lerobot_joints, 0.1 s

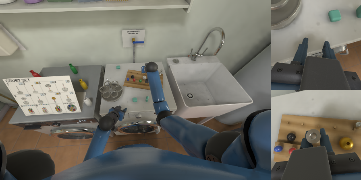R joints -8 26 92 -5 -77 7, 712 -144 113, 66 1 -75, 2 -100 0, 22. L joints -25 -23 133 0 -65 0, 409 62 45, 64 -30 -71, -42 -91 0, 38. Torso joints 664. Base. Camera 102 -6 729, 56 -5 -83, -8 -100 0
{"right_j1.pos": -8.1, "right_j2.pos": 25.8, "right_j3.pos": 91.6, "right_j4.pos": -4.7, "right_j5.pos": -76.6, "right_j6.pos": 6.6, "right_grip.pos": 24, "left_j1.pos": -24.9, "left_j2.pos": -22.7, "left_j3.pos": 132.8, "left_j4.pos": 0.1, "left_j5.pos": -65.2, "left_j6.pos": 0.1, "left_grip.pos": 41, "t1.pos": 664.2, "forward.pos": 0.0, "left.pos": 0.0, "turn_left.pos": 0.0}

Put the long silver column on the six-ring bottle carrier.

{"right_j1.pos": -12.2, "right_j2.pos": 25.8, "right_j3.pos": 98.5, "right_j4.pos": -3.4, "right_j5.pos": -83.3, "right_j6.pos": 5.2, "right_grip.pos": 0, "left_j1.pos": -25.0, "left_j2.pos": -22.7, "left_j3.pos": 132.8, "left_j4.pos": 0.1, "left_j5.pos": -65.2, "left_j6.pos": 0.2, "left_grip.pos": 41, "t1.pos": 664.3, "forward.pos": 0.0, "left.pos": 0.0, "turn_left.pos": 0.0}
